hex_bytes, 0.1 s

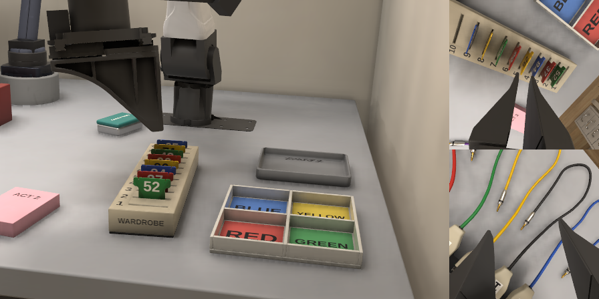R -690 130 739, 15 81 -56, -67 -34 -67, 75. L -64 153 581, 12 98 -14, 22 -16 -96, 13. Camera 984, 1 30 95, 100 -4 0

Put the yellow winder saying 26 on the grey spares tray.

80080080080080080000080581D8228278A4909D2C
